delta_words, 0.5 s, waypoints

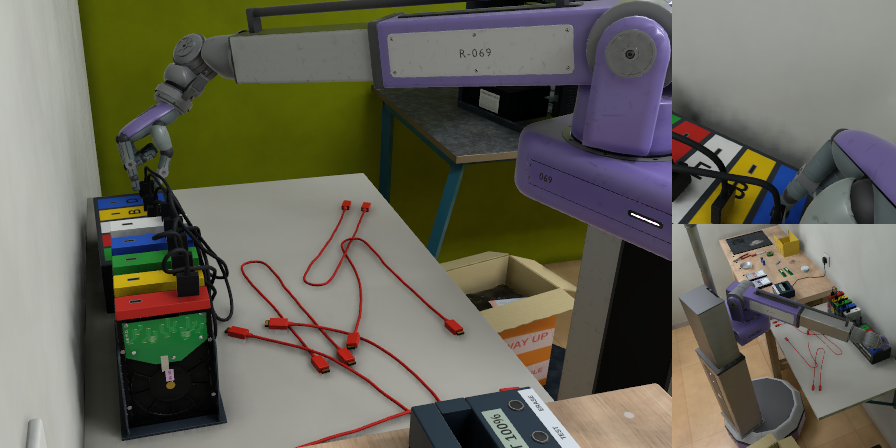R -305 495 1185, 12 92 -37, -94 -1 -34, 2, tips 14 32 121, 15 64 122, 7 33 70, -8 28 64, -17 31 56. Base. Camera 604, 1 43 90, 100 -2 0

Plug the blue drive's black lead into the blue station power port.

R right 1 down 3 away 3 tipaway 1 close 2t503525489i505473491m500500500r500500499l500500501
